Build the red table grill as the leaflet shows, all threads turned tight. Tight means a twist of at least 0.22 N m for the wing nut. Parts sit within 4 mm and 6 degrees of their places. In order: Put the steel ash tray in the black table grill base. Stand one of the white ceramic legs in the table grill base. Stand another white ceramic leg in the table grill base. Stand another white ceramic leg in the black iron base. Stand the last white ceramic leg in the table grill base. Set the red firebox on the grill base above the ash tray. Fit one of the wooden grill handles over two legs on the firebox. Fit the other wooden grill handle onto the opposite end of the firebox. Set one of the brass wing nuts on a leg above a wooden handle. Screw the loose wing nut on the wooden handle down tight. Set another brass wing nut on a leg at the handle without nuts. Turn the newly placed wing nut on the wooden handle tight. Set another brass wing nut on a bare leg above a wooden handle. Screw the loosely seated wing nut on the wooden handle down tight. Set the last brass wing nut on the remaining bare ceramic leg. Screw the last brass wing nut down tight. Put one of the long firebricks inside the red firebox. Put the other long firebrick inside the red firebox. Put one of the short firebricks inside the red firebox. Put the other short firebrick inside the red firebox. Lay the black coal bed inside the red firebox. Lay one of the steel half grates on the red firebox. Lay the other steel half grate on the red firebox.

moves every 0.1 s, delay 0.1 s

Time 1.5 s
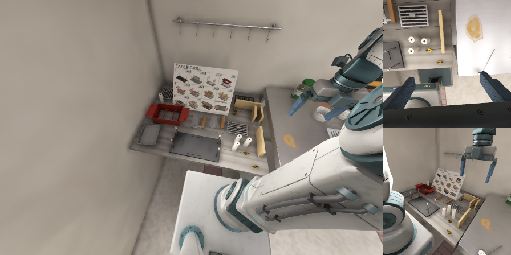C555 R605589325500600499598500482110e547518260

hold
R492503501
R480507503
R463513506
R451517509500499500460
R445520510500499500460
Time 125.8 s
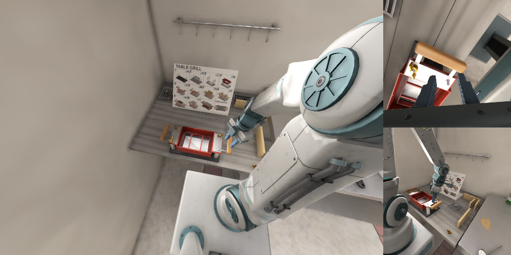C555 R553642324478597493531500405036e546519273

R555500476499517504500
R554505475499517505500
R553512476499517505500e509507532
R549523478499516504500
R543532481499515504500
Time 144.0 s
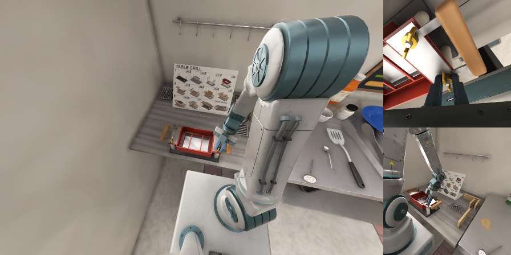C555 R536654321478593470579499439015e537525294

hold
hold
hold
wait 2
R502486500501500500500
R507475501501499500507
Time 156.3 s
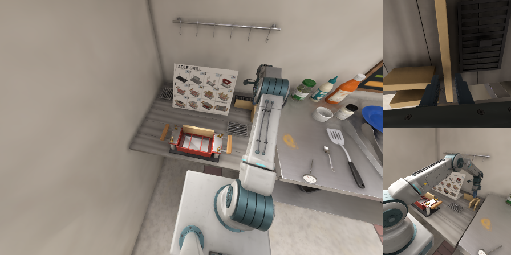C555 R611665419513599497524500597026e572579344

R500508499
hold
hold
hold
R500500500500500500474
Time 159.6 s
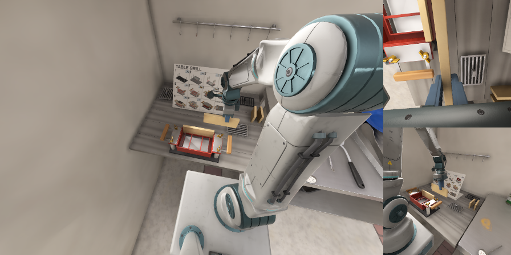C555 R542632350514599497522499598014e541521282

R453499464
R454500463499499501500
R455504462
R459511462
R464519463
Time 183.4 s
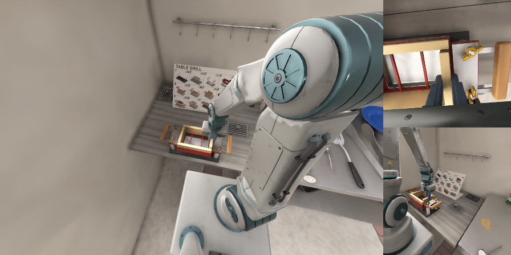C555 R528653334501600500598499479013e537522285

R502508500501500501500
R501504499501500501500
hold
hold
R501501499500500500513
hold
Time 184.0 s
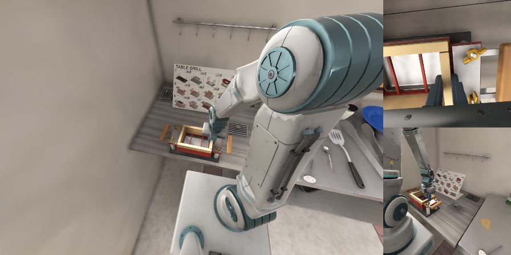C555 R528655334500600501598500479013e537522287

hold
hold
hold
hold
R501488500
R504475502500500500506
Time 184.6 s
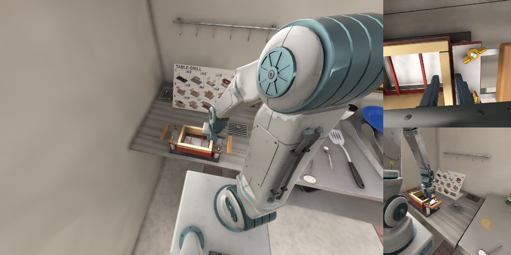C555 R528654334500600500598500479026e537522286

R515468513501500500500
R527473525502500499500
R538485537502500499500
R542496540503500499500
R544505540503501499500
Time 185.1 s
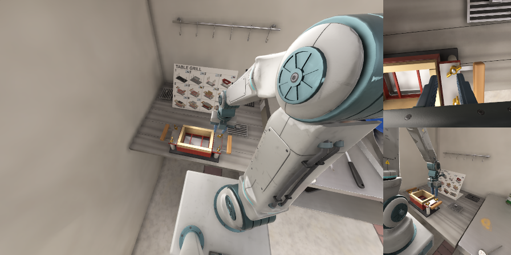C555 R541644347500600504598500479032e541521284

R544509540503501499500
R543512541504500499500
R542513543504500499500
R540513544504500499500
R538512545504501499500
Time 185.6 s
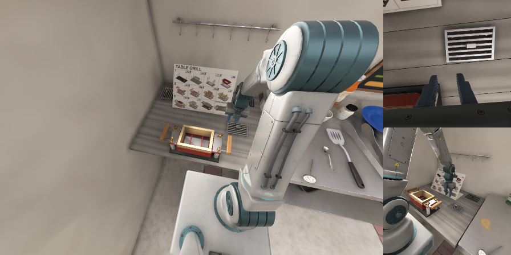C555 R562649368502600509598500479032e547528302

R536512546504501499500
R534512547504501499500
R533513549504500499500e513526535
R532513549504500499500e514528533
R530512550504500499500
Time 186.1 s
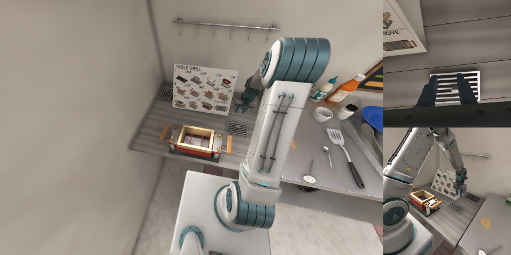C555 R579655392503599515598500478032e555541320

R530512550504501499500
R529512551504500499500
R528513552504500499500
R527512552504500499500
R527512552504501499500
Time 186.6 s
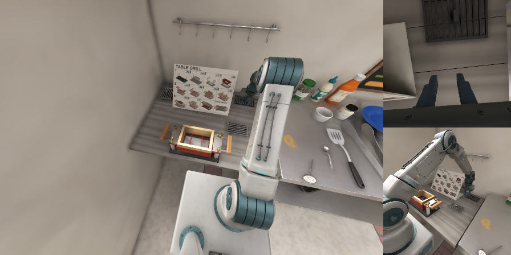C555 R594662417504598520598500478032e563559335

R526512552504501499500
R525512551
R520510542503500499500
R514507530
R506502515
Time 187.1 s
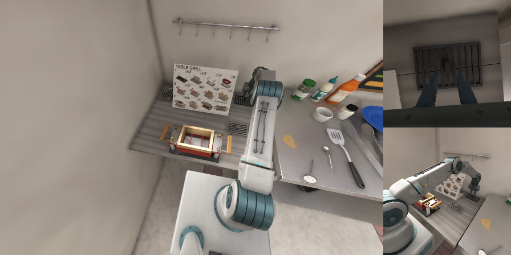C555 R605667439506597524597500477032e571585346

R502500506501500500500
R500499501
hold
hold
R500512501
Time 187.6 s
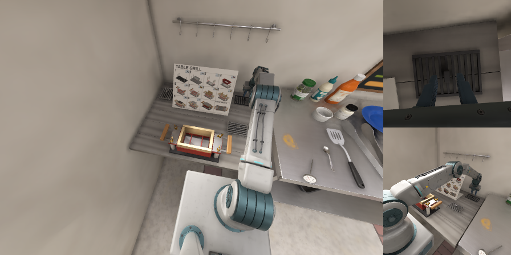C555 R605667441506597525597500477032e571587347

R500523502
R500529502
R500522501
R500512499
hold
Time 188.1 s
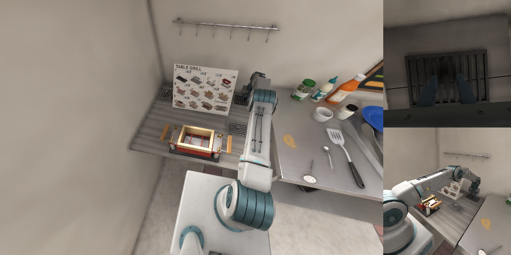C555 R605677441506597525597500477032e572594348

R500500500
R500500500500500500468
hold
hold
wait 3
R500487498
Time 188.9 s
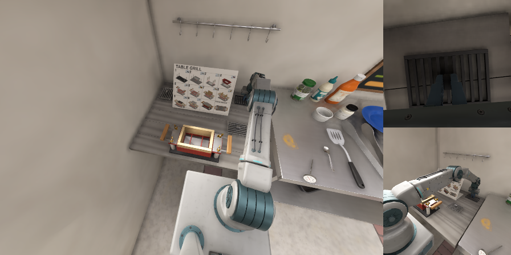C555 R605677441506597525597500477012e572594348

R499473493
R495459480
R490456464
R487461452
R485468447
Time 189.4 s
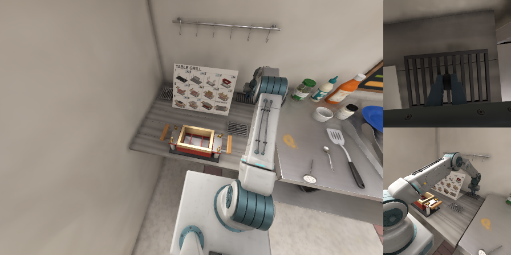C555 R602661429506596526597500477012e568568340

R482475445
R480478444
R477481444
R474483445
R468486448
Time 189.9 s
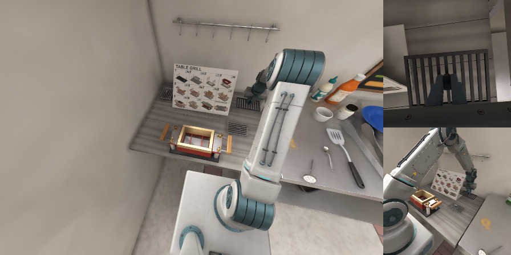C555 R592651401506596526597500477012e561542321

R463488451500499500500
R457491456
R452493462
R447495468
R445496471499500500500
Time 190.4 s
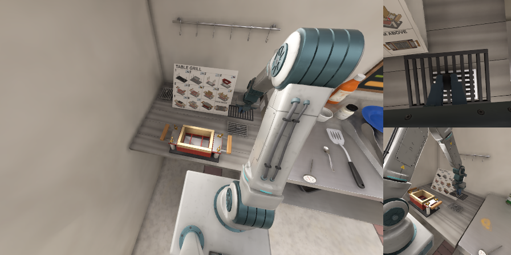C555 R571647380506596526598500478012e550529304

R445493471
R447488470
R450484467500499500500
R452483464
R452486463
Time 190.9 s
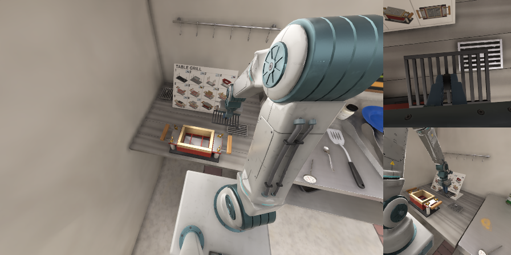C555 R545642364506596526598500479012e539522287

R450490464
R448497466
R447502468
R447507469499500501500
R450510470
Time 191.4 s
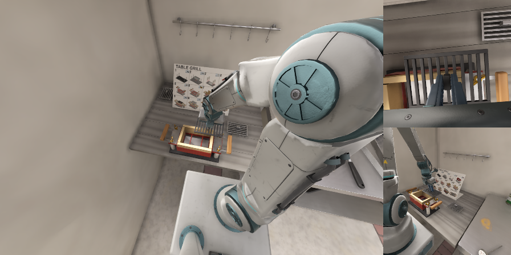C555 R520641347506596526598500479012e536520276

R460512475
R472510481
R486506490
hold
hold
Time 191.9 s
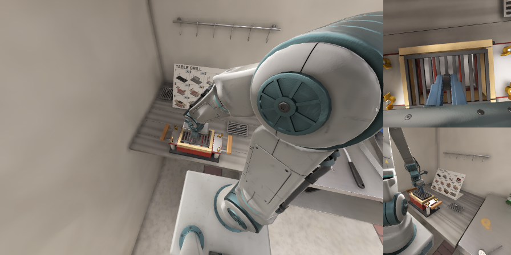C555 R507645339505597525598500479012e532520276

R500499500
hold
hold
R500503500500499500500
R500506501501498500500
R500508501
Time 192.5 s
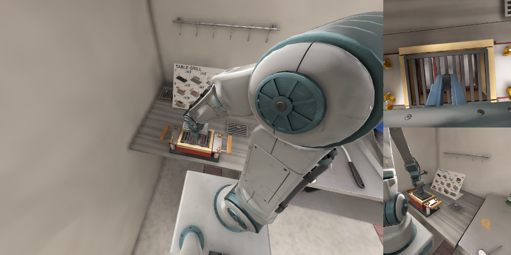C555 R507646339505597526598500480012e531520277

R500508500
R500514499
R500521500
R501526500
R501526499
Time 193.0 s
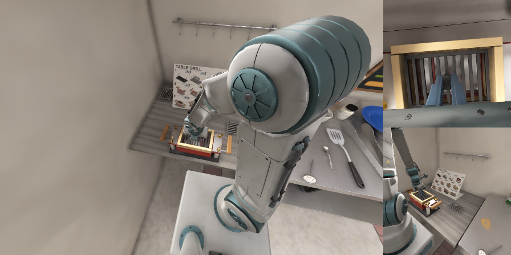C555 R507655340505596526598500480012e524523283

R501520499
R500512499
R500505500
hold
hold
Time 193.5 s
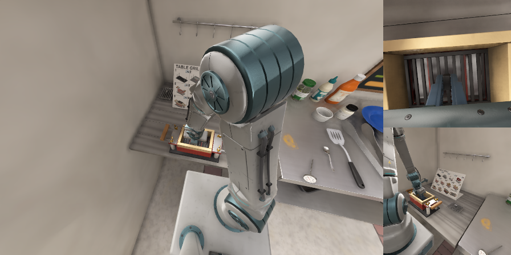C555 R507661340505596526598500480012e518526287

R500500500500500500511
hold
hold
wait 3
R500486500500499500500
R502472501499496500509
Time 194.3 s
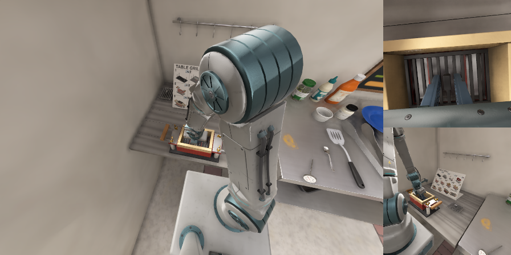C555 R507661339505596526598500480023e519525286

R511460505498489501500
R521459509497482501500
R531468515497478500500
R538481517496476499500
R544493521495474499500
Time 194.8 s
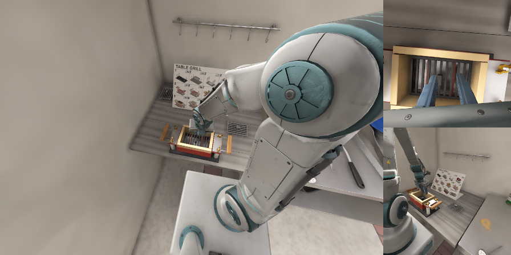C555 R516644344499597522600500505032e538520278

R549501523495472499500
R552506523496469498500e513506527
R553510523496468497500e514509532
R554512524496467497500
R555514524496467496500
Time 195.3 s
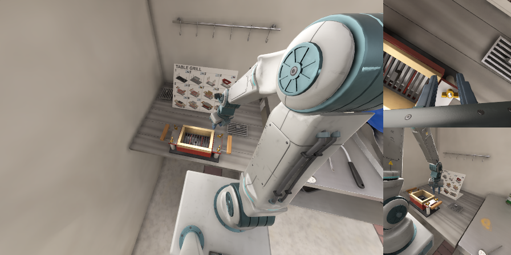C555 R541646355493599511585500552032e546523291

R555515524496467496500
R554518523497468495500
R552522523497470495500
R549527521498472495500
R541530518499475496500
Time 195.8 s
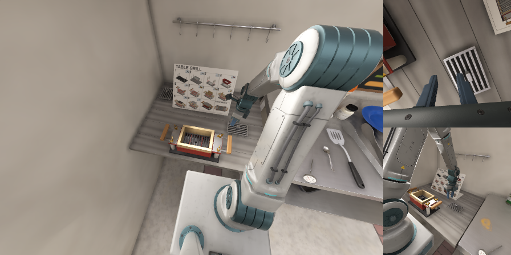C555 R567655367496600501546501589032e559533309

R527529512500481497500
R514523506500488497500
R504512502
hold
hold
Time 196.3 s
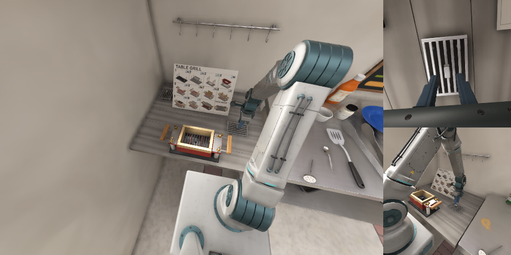C555 R577666371500600500523500597032e564540316

hold
hold
R499512500500499500500
R499523500
R498528500
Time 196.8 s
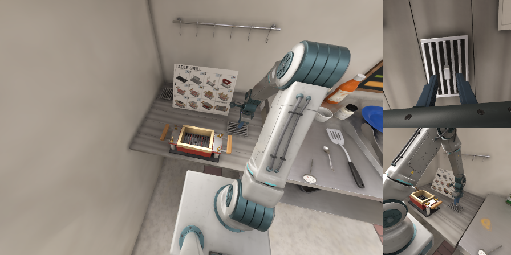C555 R577670371500600500523500597032e565542319

R499522500
R500512499
hold
R500500500
R500500500500500500468
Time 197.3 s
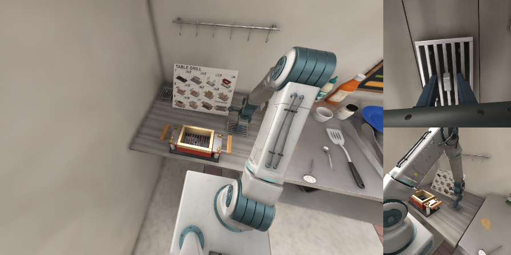C555 R577676371500600500523500597032e566545322

hold
hold
hold
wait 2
R500488500500502500500
R499475499500506500500
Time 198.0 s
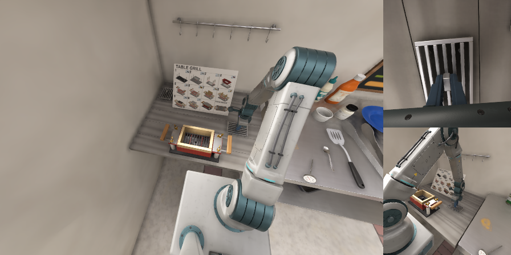C555 R577675371500600499523500597012e565544321

R495458497500514500500
R489450494500521500500
R481448490500526500500
R473453484500528500500
R466461479500530500500
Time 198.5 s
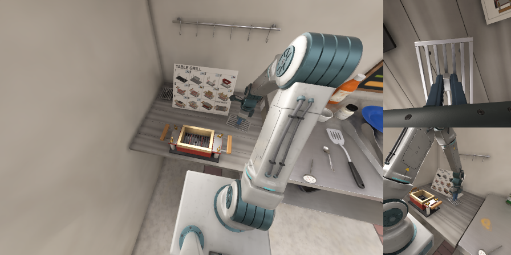C555 R570653367500600500556500583012e556531307

R460469477500532501500
R456478474499532501500
R454484473499532501500
R452489472499532500500
R452491472500532500500
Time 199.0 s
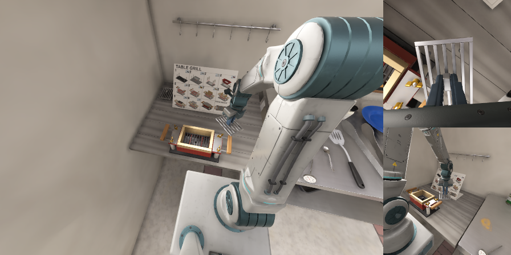C555 R549642354500600500591500541012e544523290

R451494472500531500500
R451495472500531501500
R452498472500529501500
R455501473499526501500
R465505479499519500500
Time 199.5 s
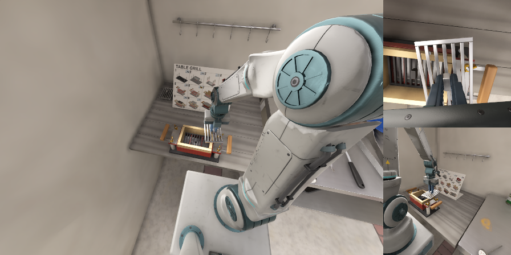C555 R525641340500600500600500492012e539520279

R477508487500513500500
R489506494500507500500
hold
hold
hold
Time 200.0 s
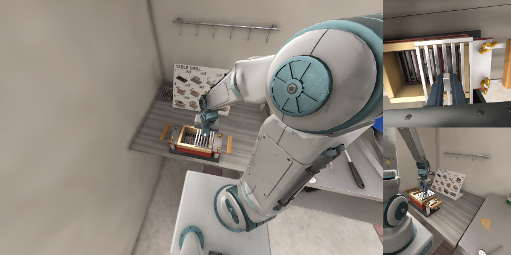C555 R519643336500600500598500479012e537520279

hold
R500504500
R500508500
R500509500
R501507500
R501506500
